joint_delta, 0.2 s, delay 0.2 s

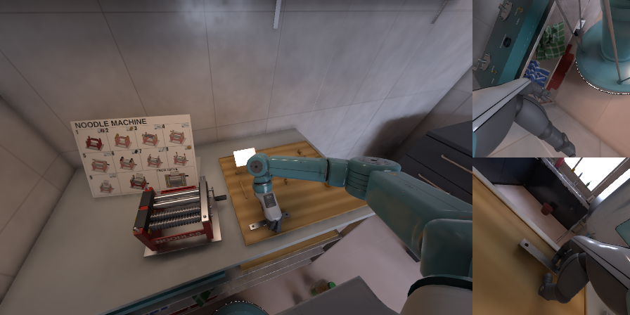R joints 65 38 -81 92 94 -101 -125, 358 -212 804, 1 0 -100, -100 0 -1, 13, tips 17 28 107, 17 68 107, 7 43 74. L joints -55 20 0 110 0 -35 1, 25 337 610, -38 27 -89, -88 21 43, 96, tips 15 12 123, 21 -106 124, 4 -106 125. Torso joints 299. Base. Head -17 43. Camera 150 -24 1359, 69 -22 -69, -30 -95 0

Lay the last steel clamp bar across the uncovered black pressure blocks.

R499499499498499502498493t501507500i500500501m500500500 L500500500501500499500500t500500500 B500500500
